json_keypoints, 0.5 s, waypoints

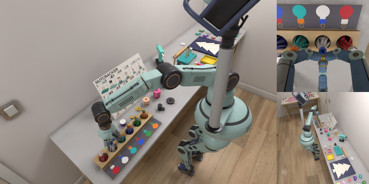R 304 608 115, 0 0 -100, 50 87 0, 7, tips 0 -12 132, 11 6 132, -10 6 132. Base. Camera -170 862 970, 49 -52 -70, -77 -63 -6
{"arm": {"points": [304.4, 607.9, 235.2, 297.5, 596.3, 115.2, 311.2, 620.1, 115.3], "thumb": [0.0, -11.6, 132.1], "index": [10.8, 5.6, 131.6], "middle": [-10.0, 5.6, 132.0]}, "base": [0.0, 0.0, 0.000]}

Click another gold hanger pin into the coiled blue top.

{"arm": {"points": [304.3, 608.0, 220.5, 299.4, 599.9, 100.5, 309.4, 617.2, 100.6], "thumb": [0.0, -5.6, 128.1], "index": [0.8, -0.3, 123.7], "middle": [0.0, 0.5, 124.0]}, "base": [0.0, -0.1, 0.000]}
